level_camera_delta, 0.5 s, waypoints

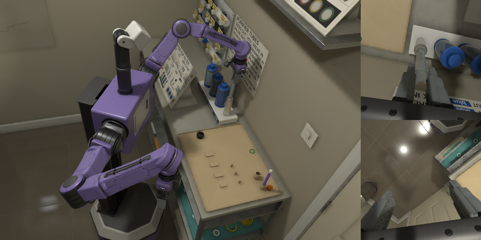R 16 966 569, 0 100 0, 28 0 96, 94. L 383 1049 1361, 0 100 0, -32 0 95, 22. Base. Camera 1366, 5 72 70, 100 -7 0

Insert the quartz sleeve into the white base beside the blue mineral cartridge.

R501500501 L500568500500500500490 B500500500
